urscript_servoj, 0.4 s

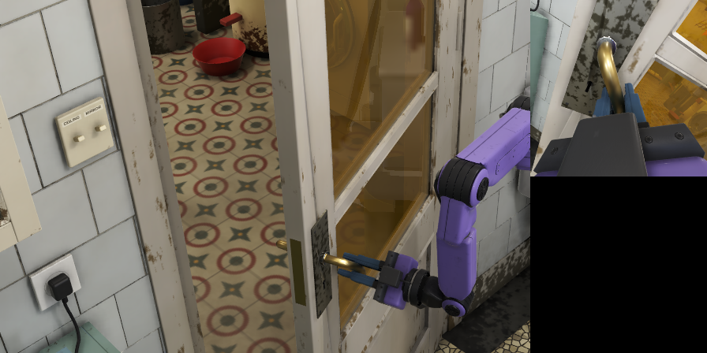R joints 11 -69 76 112 -96 91 148, 475 120 898, 90 -43 0, -33 -70 63, 21. Camera 444 1365 2048, 11 -80 -60, -99 -7 -9
servoj([0.1921, -1.2069, 1.3178, 1.9523, -1.6817, 1.5881, 2.5859])
rq_move(199)

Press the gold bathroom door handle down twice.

servoj([0.1665, -1.1751, 1.2770, 2.0273, -1.6927, 1.5867, 2.3814])
rq_move(255)
